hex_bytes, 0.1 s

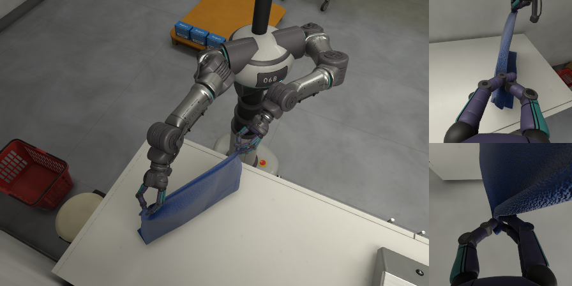R -149 655 236, -24 64 -73, 95 -1 -32, 0, tips 0 -9 95, 8 2 96, -8 1 96. L 68 656 400, -62 48 -62, -71 0 71, 0, tips 0 4 95, 8 13 90, -8 -4 97. Camera 884, 0 84 54, 100 0 0

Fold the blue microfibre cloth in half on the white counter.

8568998CE7D07BA7E1FFF80080080080080080080080080076574487A8398017DFFFF800800800800800800800800800
